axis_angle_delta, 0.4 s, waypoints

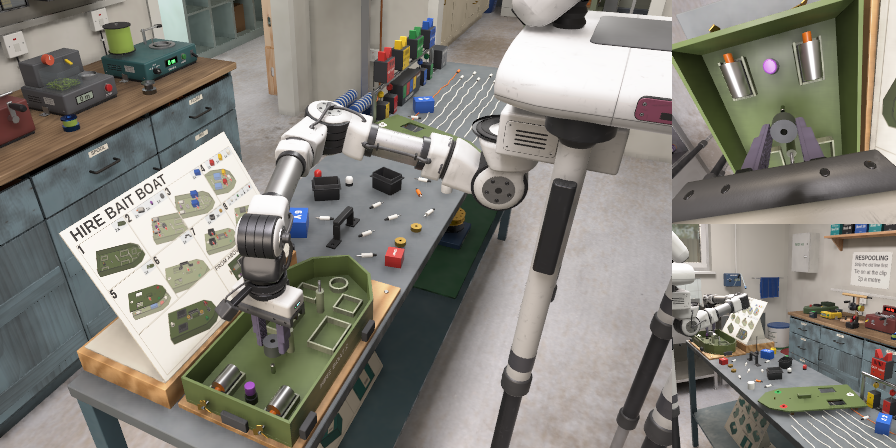R 504 451 90, 0 -1 -100, 100 0 0, 33. Base. Camera 76 1023 790, 39 -74 -55, -89 -45 -2

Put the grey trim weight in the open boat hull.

position: -0.1 0.7 -1.9; rotation: 0.99 -0.17 0.00 0.3; gripper: 0.0
